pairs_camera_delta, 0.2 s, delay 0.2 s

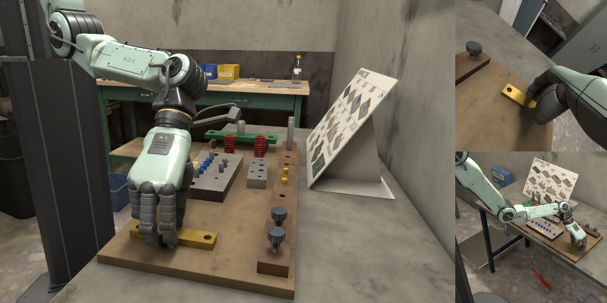R -93 128 494, -2 94 33, -23 32 -92, 23, tips 19 35 148, 31 78 150, 8 78 149, -14 48 76. Base. Camera 321, 2 -94 -33

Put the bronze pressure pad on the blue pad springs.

position x=+5 y=-41 z=+11 rotation rx=-0.4 ry=-7.9 rz=-2.9 grip=-15 thumb thumb_x=+2 thumb_y=+24 thumb_z=-8 index index_x=-2 index_y=-13 index_z=-4 middle middle_x=-1 middle_y=-10 middle_z=-4 ring ring_x=+0 ring_y=+1 ring_z=-4 | base forward=+0 left=+0 turn_left=+0.0
